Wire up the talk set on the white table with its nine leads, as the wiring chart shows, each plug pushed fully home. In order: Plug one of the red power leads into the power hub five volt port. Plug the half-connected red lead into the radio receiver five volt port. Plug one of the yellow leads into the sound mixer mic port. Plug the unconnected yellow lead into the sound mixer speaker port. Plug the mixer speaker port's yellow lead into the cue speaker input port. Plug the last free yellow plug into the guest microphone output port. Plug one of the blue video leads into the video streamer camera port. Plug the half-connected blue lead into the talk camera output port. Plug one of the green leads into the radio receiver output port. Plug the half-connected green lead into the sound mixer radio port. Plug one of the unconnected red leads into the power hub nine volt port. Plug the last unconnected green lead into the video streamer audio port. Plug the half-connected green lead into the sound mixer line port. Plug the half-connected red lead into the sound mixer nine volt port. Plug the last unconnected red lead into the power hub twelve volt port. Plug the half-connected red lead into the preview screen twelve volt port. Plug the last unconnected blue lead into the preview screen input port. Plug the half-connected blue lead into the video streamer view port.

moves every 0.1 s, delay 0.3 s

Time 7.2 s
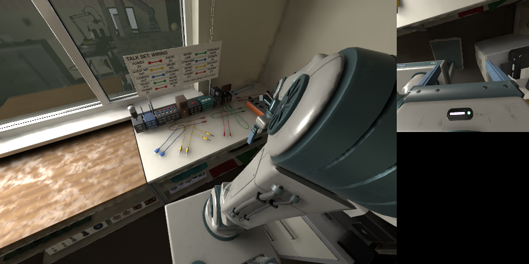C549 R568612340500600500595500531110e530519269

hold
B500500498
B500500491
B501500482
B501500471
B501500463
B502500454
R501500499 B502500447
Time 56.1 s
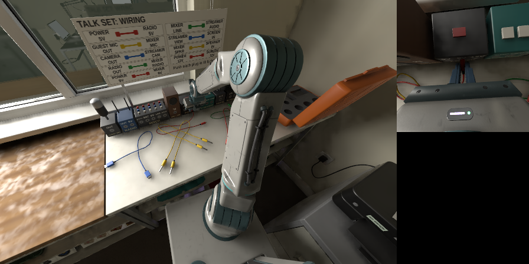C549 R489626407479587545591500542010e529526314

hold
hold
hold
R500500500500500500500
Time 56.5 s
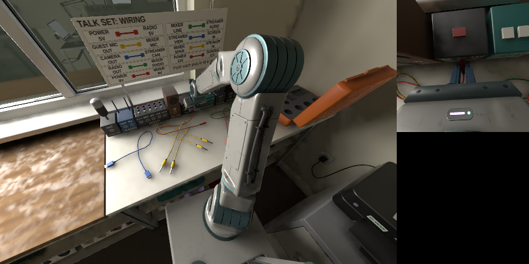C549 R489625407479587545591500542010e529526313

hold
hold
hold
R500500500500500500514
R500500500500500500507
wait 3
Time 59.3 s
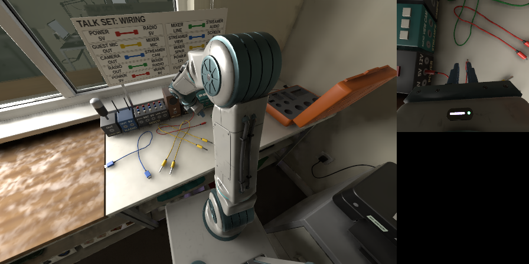C549 R506619388542587528552502415017e515523304

hold
hold
R500510500499499500503
R500520499499498500500
R499527499499497500500
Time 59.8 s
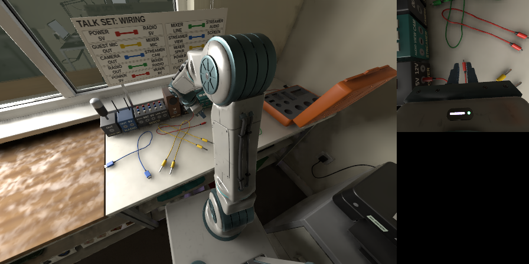C549 R507619387545587522541502409017e515524306

R499527498499497500500
R500524499
R500518500499499500500
R500509500
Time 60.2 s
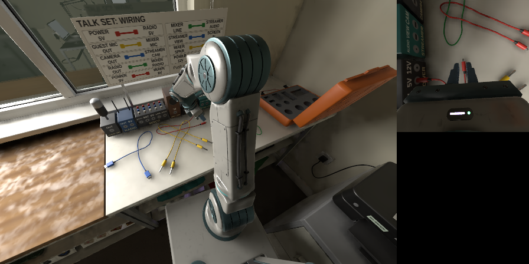C549 R507626386545587522543501410020e514525309

hold
R500500499
hold
R500500500500500500480
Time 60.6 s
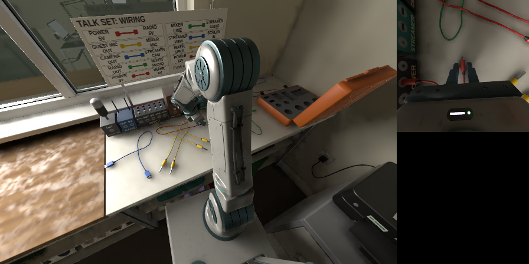C549 R507634386544587522545500411020e512527313

hold
hold
hold
hold
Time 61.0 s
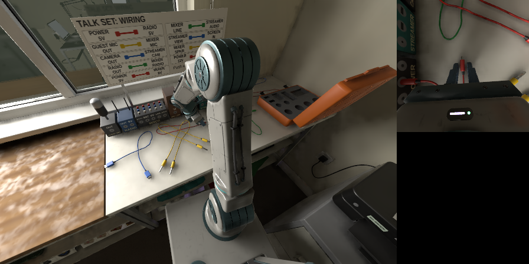C549 R507634386544587522545500411011e512527313

hold
R500498500
R500487500
R499472500
R498455500
R494448499500497500500
R478458496500489500500
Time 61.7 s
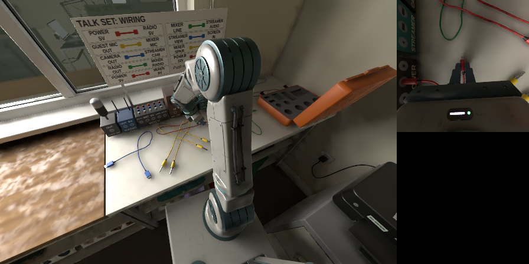C549 R507632386544587522545499411010e512527312

R459476492500480499500
R446493490500475499500
R442502488500473500500
R441506488500472501500
